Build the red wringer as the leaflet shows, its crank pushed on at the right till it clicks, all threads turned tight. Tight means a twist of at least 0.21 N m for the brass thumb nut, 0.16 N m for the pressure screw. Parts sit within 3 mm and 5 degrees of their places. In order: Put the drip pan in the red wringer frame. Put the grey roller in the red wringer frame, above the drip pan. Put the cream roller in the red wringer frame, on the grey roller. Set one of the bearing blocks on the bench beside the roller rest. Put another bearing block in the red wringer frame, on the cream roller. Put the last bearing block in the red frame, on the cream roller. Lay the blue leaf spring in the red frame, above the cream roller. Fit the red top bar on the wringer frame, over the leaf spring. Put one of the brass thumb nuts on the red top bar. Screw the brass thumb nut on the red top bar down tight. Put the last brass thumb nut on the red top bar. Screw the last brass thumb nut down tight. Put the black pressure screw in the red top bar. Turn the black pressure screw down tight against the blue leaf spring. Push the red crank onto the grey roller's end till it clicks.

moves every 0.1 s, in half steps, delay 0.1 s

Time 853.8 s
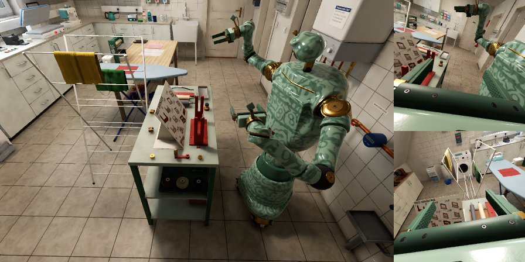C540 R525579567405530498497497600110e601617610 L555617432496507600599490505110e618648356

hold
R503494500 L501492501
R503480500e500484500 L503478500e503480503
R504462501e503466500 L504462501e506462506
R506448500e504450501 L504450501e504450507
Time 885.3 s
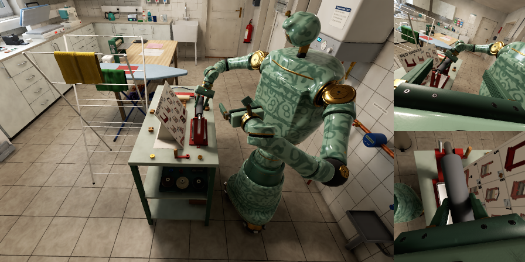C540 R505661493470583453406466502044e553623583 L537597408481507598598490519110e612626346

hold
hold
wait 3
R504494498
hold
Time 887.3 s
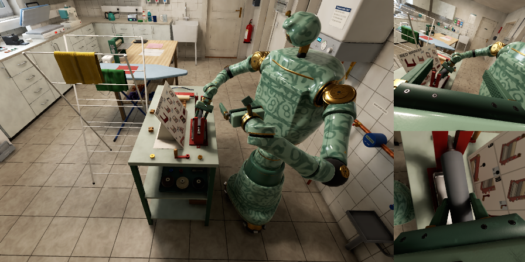C540 R505687493468583453406465502045e560636580 L537597408481507598598490519110e612626346

hold
hold
hold
R508504500499498499516
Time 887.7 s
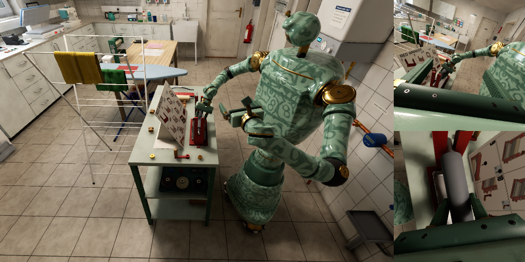C540 R505689493469583454406466502044e560637579 L537597408481507598598490519110e612626346

hold
hold
R501502501501500499500
R501496501
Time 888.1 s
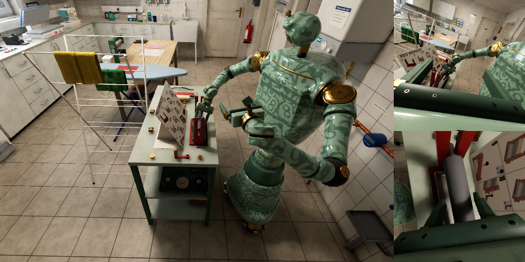C540 R506689493469583453406466501060e561637579 L538597408481507598598490519110e612626346

R506470508
R509442517
R503426528503506497500
R492422537504512493500
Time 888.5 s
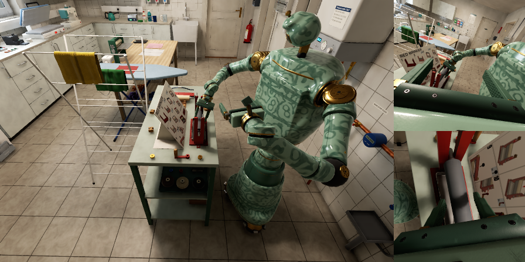C540 R507681495470583454406467502060e560632582 L537597408481507598598490519110e612626346

R469422547510524487500
R449428556514536483500
R435436565515544481500
R432446574517550483500
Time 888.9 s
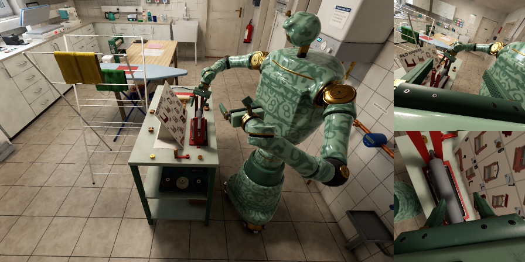C540 R499665506470589467405475519060e555620585 L537597408481507598598490519110e612626346

R431458584518556487500
R431470589518560490500
R434480595515560495500
R437490600511558500500
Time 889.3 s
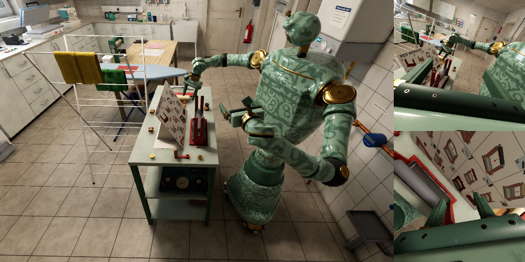C540 R485657524470595490418480554060e549616583 L537597408481507598598490519110e612626346

R443500603509548503500
R449508606506538506500
R456516607506526506500e517488517
R464524607504516504500e522490518
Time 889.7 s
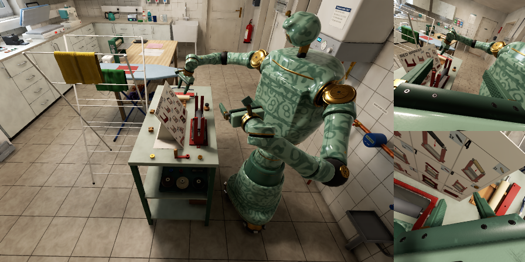C540 R474657546468595505440476577060e550612584 L537597408481507598598490519110e612626346

R468532605502514504500
R473536607502516507500
R477544605503522508500
R480552602502530510500
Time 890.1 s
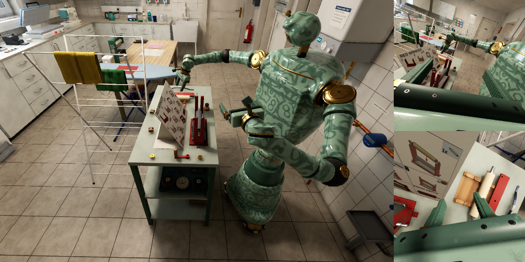C540 R468663568466593510451473583060e554610588 L537597408481507598598490519110e612626346

R482560597497538514500
R485566594496542518500
R486570589495544523500e515548495
R486572581492540523500
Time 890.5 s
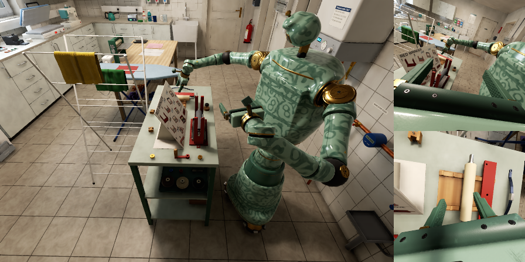C540 R464676588460590518478472593060e556613588 L537597408481507598598490519110e612626346

R486572564493532519500
R485564544496520513500
R491540521499510507500
hold
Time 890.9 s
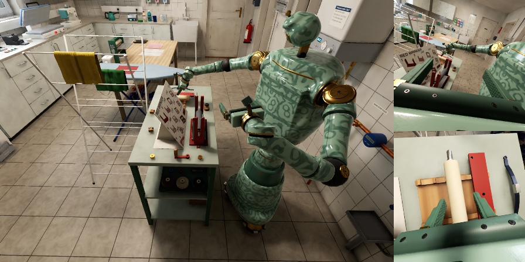C540 R461689601454586522501476597060e557625584 L537597408481507598598490519110e612626346

hold
hold
hold
hold
R500502500
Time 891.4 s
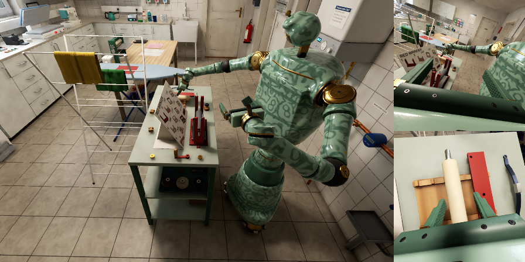C540 R461690601453585523502475597060e557627583 L537597408481507598598490519110e612626346

R500502500
hold
hold
R494510497500502500497
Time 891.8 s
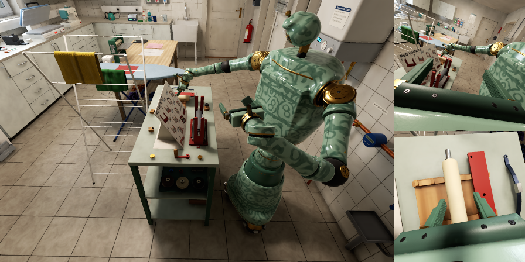C540 R461691601453585523502475597060e556627583 L537597408481507598598490519110e612626346

R487520496500502500497
R483530495503502500500
R482538496503502500500
R484540499
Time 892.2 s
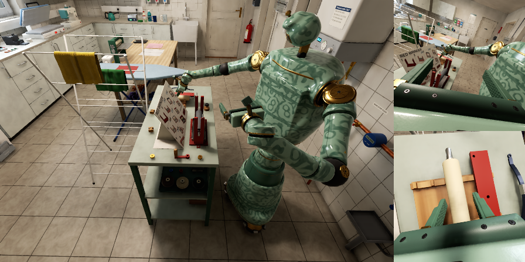C540 R458696600454585524503474597057e553630579 L537597408481507598598490519110e612626346

R487536502e474512469
R492528503
R494518503
R497510500
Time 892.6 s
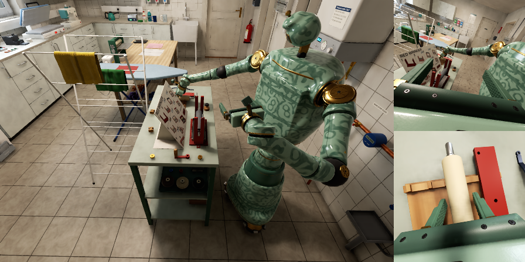C540 R455703601454585525504474597057e548633572 L537597408481507598598490519110e612626346

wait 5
R501498501
hold
hold
hold
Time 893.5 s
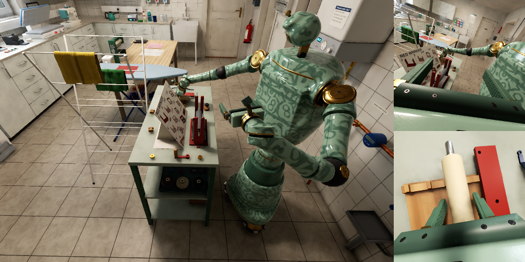C540 R455704601454585525504474597057e547634571 L537597408481507598598490519110e612626346

R500498500500500500460
R501498501500500500460
R501498501500500500460
R501500499500500500490
R501484499500500500490
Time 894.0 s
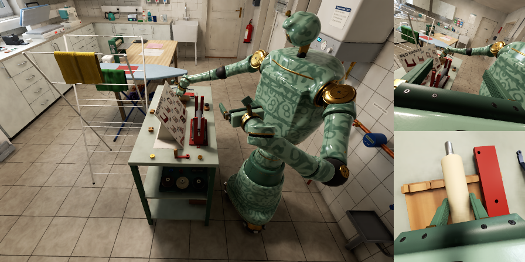C540 R455704601454585525504474596044e547634571 L537597408481507598598490519110e612626346

R501456499500500500490
R500420494500498500500
R504398482500492497500
R506384470501486496500
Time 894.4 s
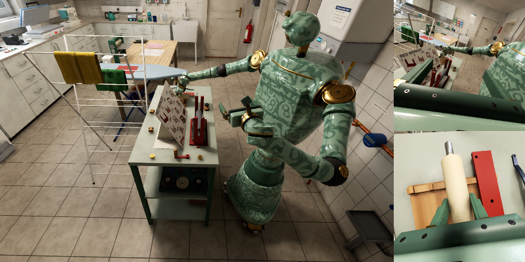C540 R455697601454586525504474597044e549630576 L537597408481507598598489519110e612626346

R506382464500482494500
R505384463498482496500
R505384463500482497500
R505384460501480496500
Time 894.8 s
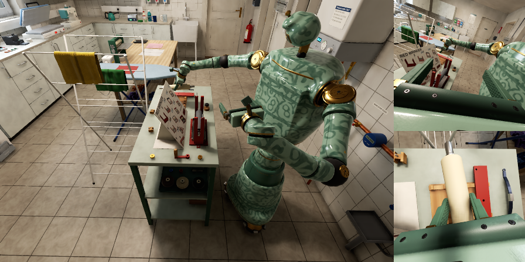C540 R456674593455587519491474596044e553617585 L537597408481507598598490519110e612626346

R505384457500480494500
R506388453498478496500
R507390449500474497500
R510394440501470496500
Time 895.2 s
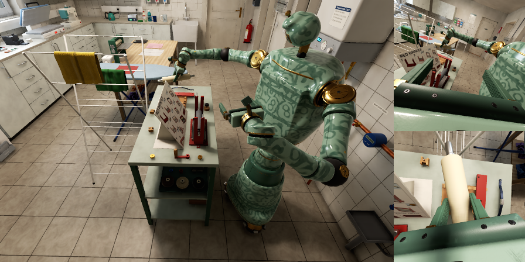C540 R457652584457589512476475594044e553606588 L537597408481507598598490519110e612626346

R513400429500466494500
R514412416498460496500
R516424405497454497500
R519440396499448499500
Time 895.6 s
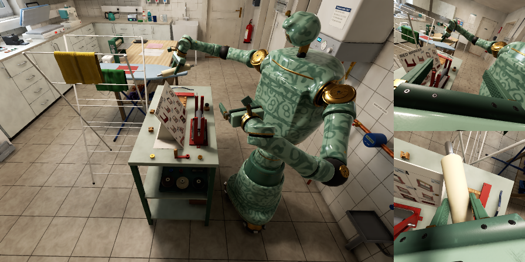C540 R459633570459591502452477585044e549604586 L537597408481507598598490519110e612626346

R523456389497442500500
R529472383496440502500
R534480383494442506500e481516482
R543490386495446509500
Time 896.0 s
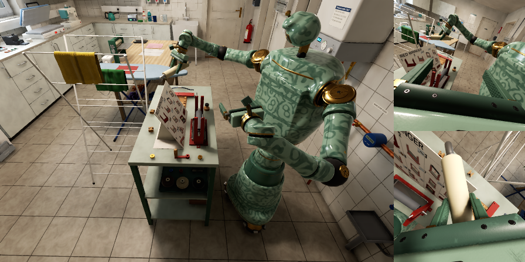C540 R463625547463591483422479559044e544604582 L537597408481507598598490519110e612626346

R550500390495448509500
R557508397495450509500
R563516402493454510500
R569524408493460510500
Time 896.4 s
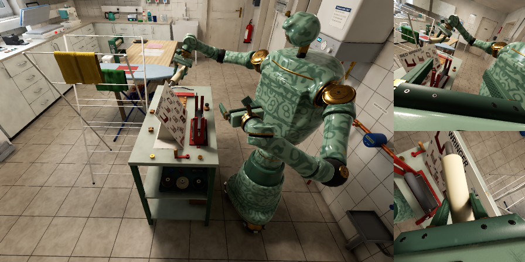C540 R472626523467588466407476527044e543609580 L537597408481507598598490519110e612626346

R570528412495468509500e507534496
R569534416496476507500e506536494
R570542421497486506500e503536489
R562548435497492503500e503536489
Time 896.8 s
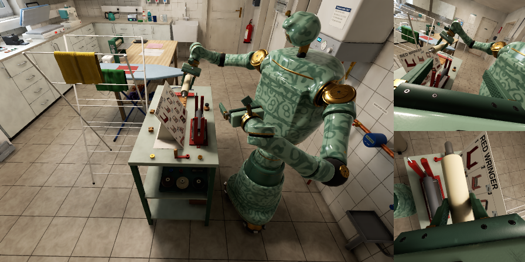C540 R486633504471585456405470505044e544615579 L537596408481507598598490519110e612626346

R544552454e505534491
R526540475e507522496
R511516491e504508498
hold
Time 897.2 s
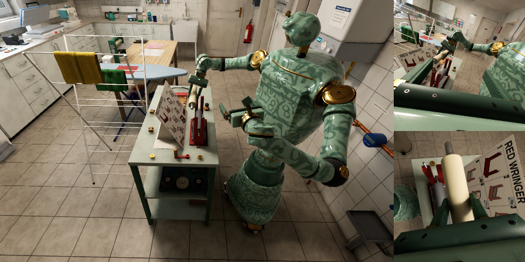C540 R495645494472584454405469502044e546622577 L537597408481507598598490519110e612626346

hold
hold
R510506501
R521518501
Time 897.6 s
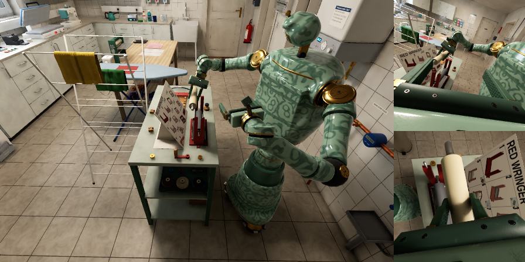C540 R495645493472584454405469502044e546623577 L537597408481507598598490519110e612626346

R534528502501498499500
R541534503
R537530502
R530520501
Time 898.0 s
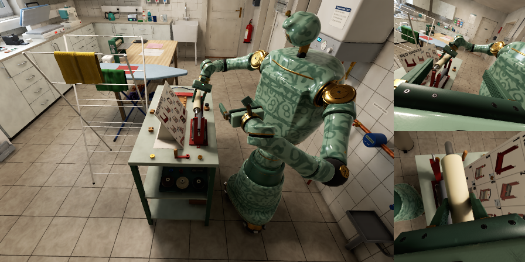C540 R502653493473584454405470501044e550624580 L537597408481507598598490519110e612626346

R518516501
R510518501
R504522501
R501520501
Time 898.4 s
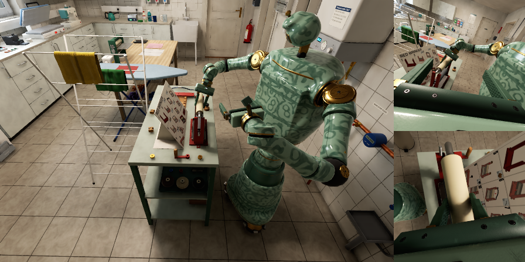C540 R505658493473584454405470501044e552624582 L537597408481507598598490519110e612626346

R501516501
R501510501
hold
hold
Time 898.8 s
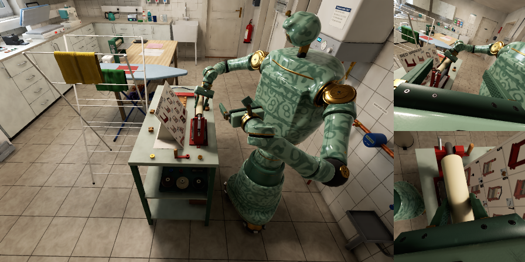C540 R505661493473585455405470500044e553626581 L537597408481507598598490519110e612626346

hold
R503506500496500499500
R503520500
R503542500
R503558500496502502500
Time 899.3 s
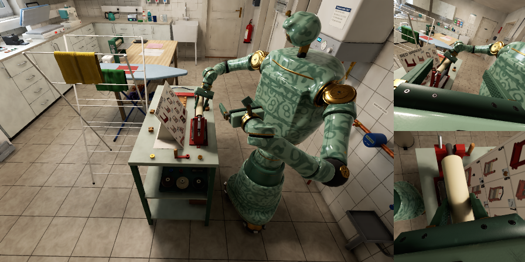C540 R505664493474585454405470500044e554627581 L537597408481507598598490519110e612626346

R504558501
R504550501
R504532501
R504516501
